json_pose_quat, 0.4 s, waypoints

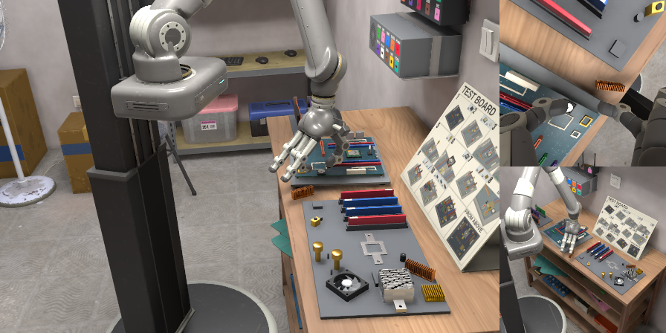R 417 119 61, -6 -6 -100, -67 -74 8, 46, tips 0 -35 159, 30 123 158, 0 34 160, -30 124 157. Base. Camera 713 -1104 717, -33 83 -46, 94 34 -7
{"arm": {"position": [0.417, 0.119, 0.061], "rotation": [0.038, 0.932, -0.361, -0.015], "gripper": 0.046, "thumb": [0.000, -0.035, 0.159], "index": [0.030, 0.123, 0.158], "middle": [0.000, 0.034, 0.160], "ring": [-0.030, 0.124, 0.157]}, "base": [0.000, 0.000, 0.000]}

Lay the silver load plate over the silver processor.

{"arm": {"position": [0.458, 0.063, 0.064], "rotation": [0.034, 0.997, -0.076, -0.002], "gripper": 0.048, "thumb": [0.000, -0.036, 0.159], "index": [0.030, 0.125, 0.157]}}
